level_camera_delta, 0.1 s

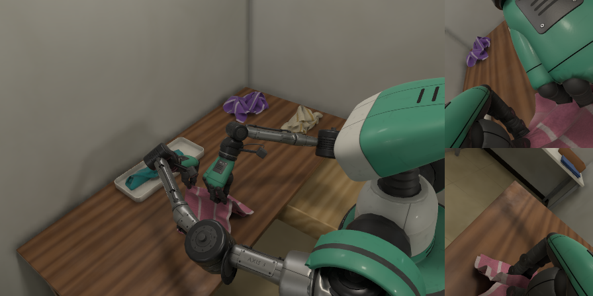R -30 805 754, -1 100 -1, -59 -1 -81, 0, tips 15 34 124, 26 47 125, 6 50 126, -10 43 56, -22 41 51. L -130 803 827, 1 100 3, -54 3 -84, 0, tips 13 -35 125, 20 -47 125, 7 -48 126, -10 -43 56, -22 -42 51. Base. Camera 1708, -2 62 78, 100 4 0

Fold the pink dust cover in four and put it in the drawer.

R504480498500500500500t504531487i493488494m499486491r500500500l500500500 L503478498500500500500t506469486i500512495m497515491r500500500l501501501 B500500500
